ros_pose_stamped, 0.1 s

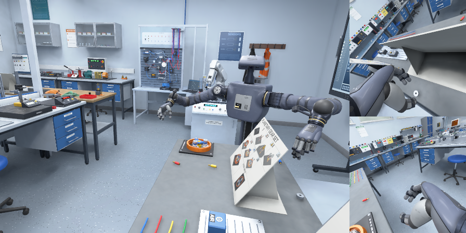R 584 -332 149, 36 68 -64, 88 -47 0, 35, tips 15 22 124, 24 71 125, 6 72 125, -10 40 66, -21 39 60. L 602 498 176, -1 -1 -100, -99 16 0, 42, tips 15 -18 125, 24 -75 126, 6 -75 125, -10 -40 66, -22 -39 60. Base. Camera 1567 642 562, -71 -65 -28, -68 73 3
right_pose: {position: {x: 0.5838, y: -0.3321, z: 0.1491}, orientation: {x: -0.775, y: -0.468, z: -0.363, w: 0.219}}
right_gripper: {position: 0.0347}
right_thumb: {thumb_x: 0.0146, thumb_y: 0.0218, thumb_z: 0.1239}
right_index: {index_x: 0.0235, index_y: 0.0712, index_z: 0.1254}
right_middle: {middle_x: 0.0059, middle_y: 0.0719, middle_z: 0.1254}
right_ring: {ring_x: -0.0098, ring_y: 0.0401, ring_z: 0.0657}
right_little: {little_x: -0.0211, little_y: 0.0387, little_z: 0.0599}
left_pose: {position: {x: 0.6020, y: 0.4976, z: 0.1760}, orientation: {x: 0.648, y: -0.762, z: 0.001, w: 0.005}}
left_gripper: {position: 0.0423}
left_thumb: {thumb_x: 0.0149, thumb_y: -0.0180, thumb_z: 0.1246}
left_index: {index_x: 0.0237, index_y: -0.0754, index_z: 0.1257}
left_middle: {middle_x: 0.0058, middle_y: -0.0752, middle_z: 0.1255}
left_ring: {ring_x: -0.0098, ring_y: -0.0402, ring_z: 0.0659}
left_little: {little_x: -0.0217, little_y: -0.0388, little_z: 0.0596}
base: {forward: 0.0000, left: 0.0000, turn_left: 0.000}

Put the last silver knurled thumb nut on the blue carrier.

right_pose: {position: {x: 0.5839, y: -0.3322, z: 0.1490}, orientation: {x: -0.775, y: -0.468, z: -0.363, w: 0.219}}
right_thumb: {thumb_x: 0.0146, thumb_y: 0.0214, thumb_z: 0.1239}
right_index: {index_x: 0.0235, index_y: 0.0719, index_z: 0.1253}
right_middle: {middle_x: 0.0058, middle_y: 0.0727, middle_z: 0.1252}
right_little: {little_x: -0.0208, little_y: 0.0386, little_z: 0.0600}
left_pose: {position: {x: 0.6195, y: 0.5173, z: 0.1315}, orientation: {x: 0.683, y: -0.730, z: 0.002, w: 0.000}}
left_gripper: {position: 0.0420}
left_thumb: {thumb_x: 0.0145, thumb_y: -0.0177, thumb_z: 0.1246}
left_little: {little_x: -0.0215, little_y: -0.0388, little_z: 0.0596}
